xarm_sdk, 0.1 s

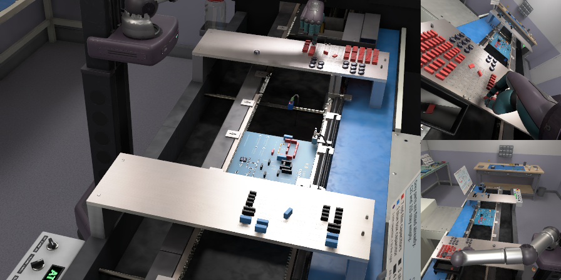R 647 186 267, 0 -3 -100, -2 -100 3, 0, tips 15 37 124, 16 54 126, 6 44 70, -10 40 62, -21 39 56. Base. Camera 823 -1840 1196, -22 79 -57, 96 27 1
arm.set_servo_cartesian([647.4, 185.8, 267.1, 178.5, -0.3, -1.3])
arm.set_gripper_position(0)
arm.move_thumb(14.8, 37.3, 124.3)
arm.move_index(16.2, 53.8, 126.0)
arm.move_middle(6.0, 43.6, 70.2)
arm.move_ring(-9.6, 40.1, 61.7)
arm.move_little(-21.2, 39.1, 55.8)
base.move(0.0, 0.0, 0.0)

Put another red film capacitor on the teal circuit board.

arm.set_servo_cartesian([646.6, 171.7, 291.2, 178.5, -0.3, -1.3])
arm.set_gripper_position(4)
arm.move_thumb(15.9, 42.7, 122.7)
arm.move_index(17.0, 48.1, 124.3)
arm.move_middle(6.0, 43.6, 67.2)
arm.move_ring(-9.6, 41.1, 59.7)
arm.move_little(-21.0, 40.1, 54.6)
